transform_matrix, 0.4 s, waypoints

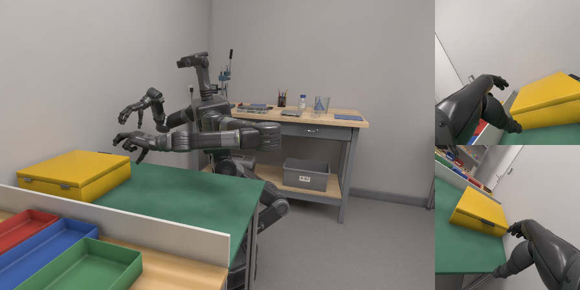R 455 -91 982, 29 23 -93, 72 59 37, 90, tips 14 -6 124, 21 99 126, 4 100 126, -13 100 122, -28 99 105. L 411 392 981, 67 -29 -68, -69 9 -72, 90, tips 15 6 124, 24 -100 125, 7 -99 125, -10 -40 66, -21 -39 60. Base. Camera 258 1408 1307, -17 -94 -29, -98 18 2
right matrix: -0.632 0.718 0.292 0.455 0.775 0.589 0.231 -0.091 -0.006 0.372 -0.928 0.982; gripper: 0.090; thumb: 0.014 -0.006 0.124; index: 0.021 0.099 0.126; middle: 0.004 0.100 0.126; ring: -0.013 0.100 0.122; little: -0.028 0.099 0.105
left matrix: -0.273 -0.690 0.670 0.411 -0.952 0.092 -0.293 0.392 0.141 -0.718 -0.682 0.981; gripper: 0.090; thumb: 0.015 0.006 0.124; index: 0.024 -0.100 0.125; middle: 0.007 -0.099 0.125; ring: -0.010 -0.040 0.066; little: -0.021 -0.039 0.060
base: 0.000 0.000 0.000

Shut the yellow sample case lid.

done
